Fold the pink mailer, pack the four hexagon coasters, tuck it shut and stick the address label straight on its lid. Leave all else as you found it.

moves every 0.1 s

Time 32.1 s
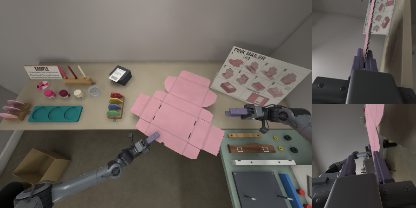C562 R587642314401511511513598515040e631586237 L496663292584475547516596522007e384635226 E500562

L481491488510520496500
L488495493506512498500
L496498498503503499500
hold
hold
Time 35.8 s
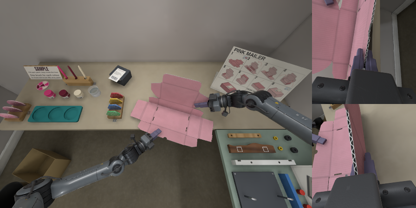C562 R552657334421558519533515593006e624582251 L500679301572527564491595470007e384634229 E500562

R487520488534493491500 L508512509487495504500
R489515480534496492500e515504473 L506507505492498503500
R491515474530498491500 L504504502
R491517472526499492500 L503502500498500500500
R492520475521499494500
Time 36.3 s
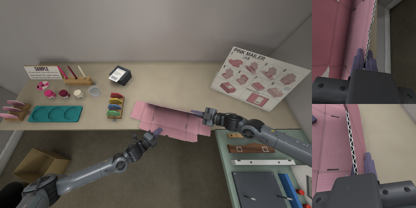C562 R547664325428550548524454585006e630585238 L501683304566539565489590458007e387636232 E500562

R493520479517499495500
R494520483512500496500
R495520486509500497500
R495522486505499497500
R494524487502499497500
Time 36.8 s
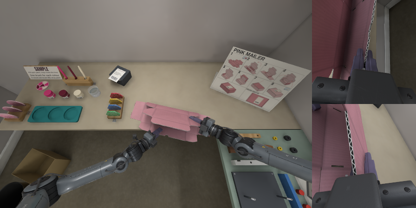C562 R545670317431538562522429567008e630591234 L502684304565539565489590457007e387636232 E500562

R494526488499499497500
R495526489496498497500
R495527490494498497500
R495527491
R496527491
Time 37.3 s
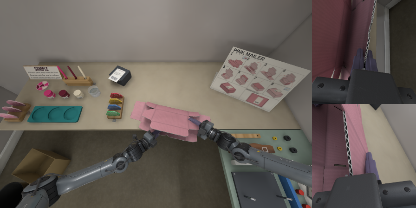C562 R545672316432533566522424562011e629595233 L502684304566539564489590457007e387636232 E500562

hold
hold
hold
R496524494
R496524494
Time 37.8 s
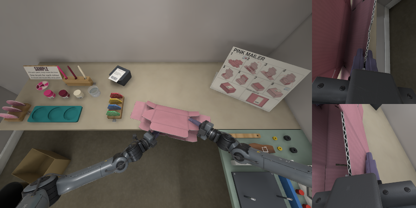C562 R545673315432533565522424562012e629595233 L502684304566539565489590457007e387636232 E500562

hold
hold
R497524495
hold
hold
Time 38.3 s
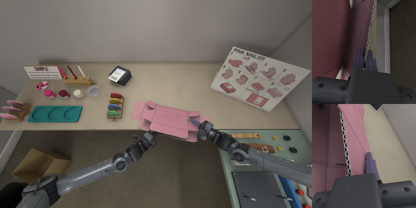C562 R544674315432533565522425562012e629595233 L502684304565539565489590457007e387636232 E500562

hold
R497523495
R497523496
R497523496
R497523496
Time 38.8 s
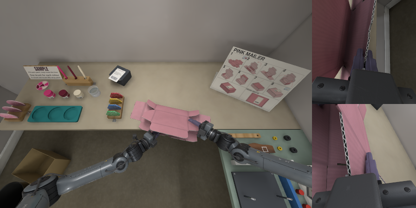C562 R544674315432534565522425562011e629595233 L502684304565539565489590457007e387636232 E500562

hold
R497523496
hold
hold
hold
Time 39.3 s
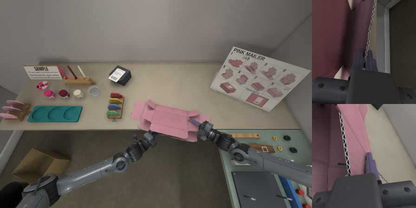C562 R544674315432534565522425562011e629595233 L502684304565539565489590457007e387636232 E500562

R497522497
hold
hold
hold
hold
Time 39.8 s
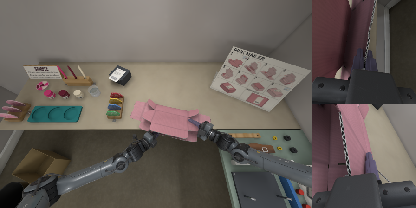C562 R544674315432534565522425562011e629595234 L502684304565539565489590457007e387636232 E500562

hold
hold
hold
hold
hold
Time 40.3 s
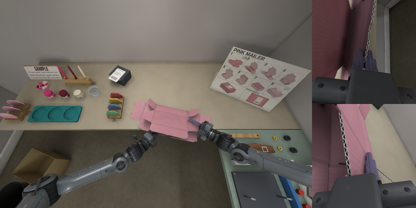C562 R544675315432534564522425563011e629595234 L502684304565539565489590457007e387636232 E500562

hold
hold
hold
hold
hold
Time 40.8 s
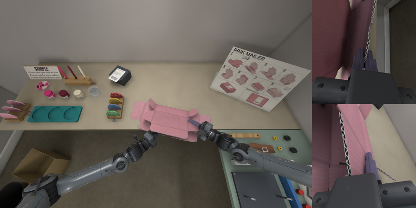C562 R544675315432535564521425563011e629595234 L502684304565539565489590457007e387636232 E500562

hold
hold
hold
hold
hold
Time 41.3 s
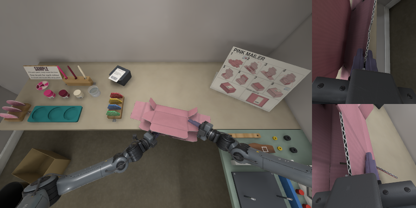C562 R544675314431535564521426563011e629595234 L502684304565539565489590457007e388636232 E500562

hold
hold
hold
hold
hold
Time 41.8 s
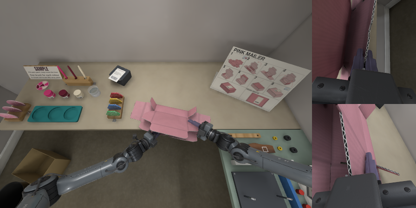C562 R544676314431536563521426564010e629595234 L502684304565539565489590457007e388636232 E500562

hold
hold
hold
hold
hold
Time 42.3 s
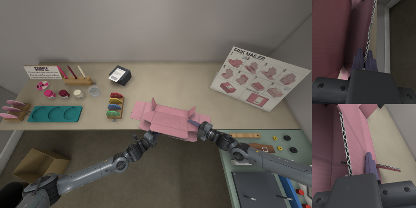C562 R544676314431536563521426565010e629596234 L502684304565539565489590457007e388636232 E500562

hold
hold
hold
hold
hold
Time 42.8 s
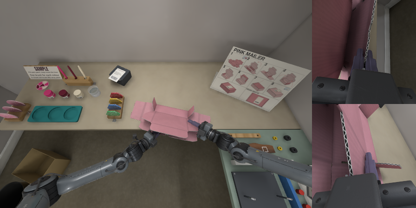C562 R544677314431536563520427565009e629596234 L502684305565539565489590457007e388636232 E500562

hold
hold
R498513499
hold
hold
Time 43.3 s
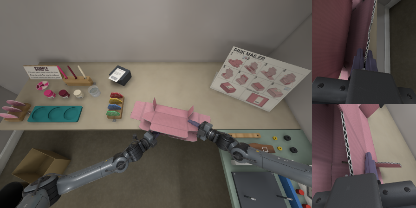C562 R544677314431536563520427565009e629596234 L502684305565539565489590457007e388636232 E500562

hold
R498513499
hold
hold
hold
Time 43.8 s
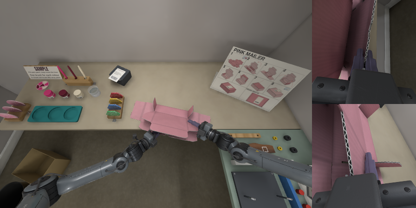C562 R544677314431536563520427565009e629596234 L502684305565539565489590457007e388636232 E500562

R498514499
hold
R498515499
R498516498
R498516498
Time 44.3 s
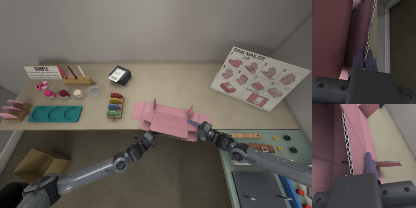C562 R544677315431536563521426564009e628596234 L502684305565539565489590457007e388636232 E500562

R498517498
hold
hold
R498509504494498497500
R498502509495496497500
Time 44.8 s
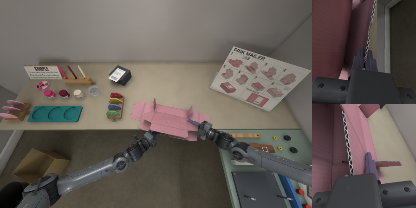C562 R544677315431536563520426564009e628596235 L502683305565539565489590457007e388636232 E500562

R499496511493497498500
R501490510490499499500
R503485512485500501500e503482507
R504483517479500503500 L501501498498502500500
R505482522475500504500 L501500499494502502500
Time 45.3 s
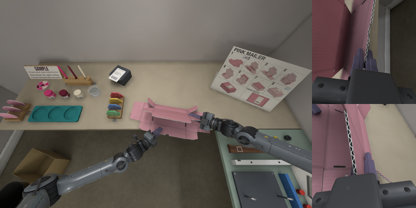C562 R545669322428546552519442579007e630588238 L502683305565538565490590457007e388636232 E500562

R506484526472500505500 L501498500490502503500
R507488529469500506500 L501497501484503504500
R508492530469500506500 L502496502479503505500
R507497527472501506500 L501496504475502506500
R506502521476501505528 L502496505472502507500
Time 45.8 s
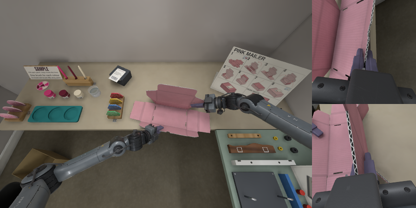C562 R549661338421557521523497597006e622584253 L503680306563564545483568428008e387631241 E500562

R503504511486500503500 L502497506472501508500
R503504503 L502497507472501508500
R512497498497500500500 L502498507472501508500
R524488499495500501500 L503499508472501508500
R535477501494500501500e505482499 L503499507474501507500e540476542
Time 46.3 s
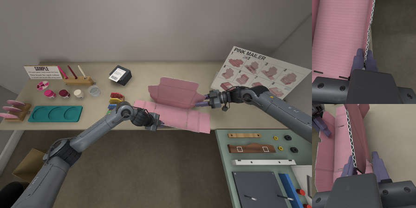C562 R556657339419557514523510597034e619583258 L504678311554584506477521405007e404624263 E500562

R539475502492501501465e504480500 L503499506477501507500e534470539
R531485505489508502500 L501500504482500506500e527470533
R518499509485515503500 L500501503487500504500e521477523
R506511510483519503500 L499501501493500503500
R498516512484520502500
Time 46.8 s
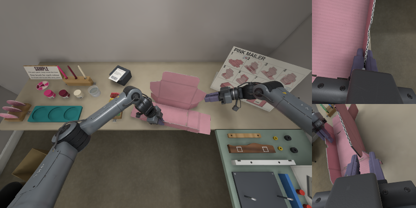C562 R568653343419557517541532586023e620580257 L504678313548586485476496403007e415613277 E500562

R495518512484521502500 L499501499499500501500
R495518513484522502500
R496519513484521502500 L500501499
R496519512484521502500
R496518512484522502500
